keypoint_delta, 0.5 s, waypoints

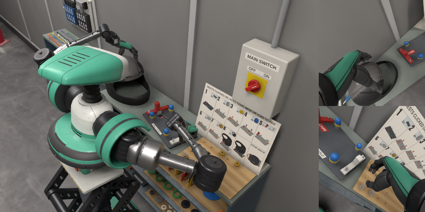R 126 990 986, 1 100 2, 68 -2 73, 30, tips 15 24 124, 24 69 125, 7 69 125, -10 40 66, -22 40 59. L -184 784 1400, -1 100 0, -86 -1 -51, 96, tips 15 12 123, 21 -106 124, 4 -106 125, -13 -107 122, -28 -104 102. Base. Camera 1095, 0 62 78, 100 0 0

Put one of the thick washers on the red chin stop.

R501556468509501492492500515t500499500r500500500l501499501 L500500500 B500500500
